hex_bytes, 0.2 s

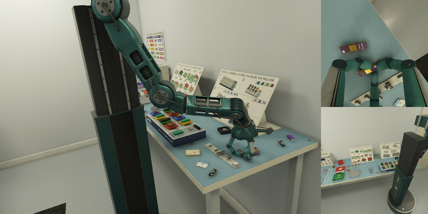R 292 508 758, 0 100 0, -76 0 -65, 16, tips 0 -17 137, 13 8 136, -15 9 137. Base. Camera 509, -4 32 95, 99 11 0

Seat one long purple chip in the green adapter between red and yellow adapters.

8007FF7BE800800800FD2800800800800800800800800800800800800
